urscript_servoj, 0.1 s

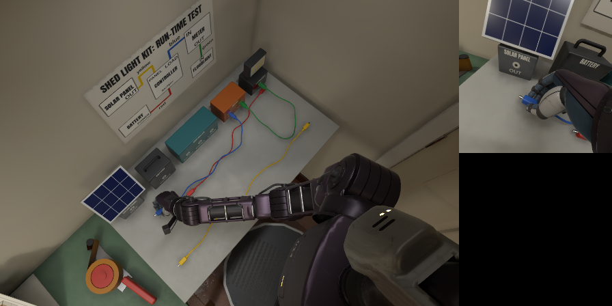R joints 11 1 -29 73 -22 -45 77, 504 -14 28, 20 35 -92, 88 -48 1, 9, tips 13 29 104, 20 51 105, 5 50 105, -8 34 48, -18 34 43. Torso joints 879. Base. Camera 227 45 1075, 14 -30 -94, -91 -41 0
servoj([0.1838, 0.0140, -0.5032, 1.2712, -0.3786, -0.7902, 1.3434])
rq_move(226)
set_thumb([0.013, 0.029, 0.104])
set_index([0.020, 0.051, 0.105])
set_middle([0.005, 0.050, 0.105])
set_ring([-0.008, 0.034, 0.048])
set_little([-0.018, 0.034, 0.043])
set_torso([0.879])
set_base([0.000, 0.000, 0.0000])

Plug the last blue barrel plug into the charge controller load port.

servoj([0.1454, 0.0628, -0.5070, 1.4284, -0.2934, -0.9379, 1.4154])
rq_move(255)
set_thumb([0.014, 0.041, 0.100])
set_index([0.019, 0.045, 0.103])
set_middle([0.005, 0.043, 0.102])
set_ring([-0.008, 0.035, 0.047])
set_little([-0.018, 0.035, 0.043])
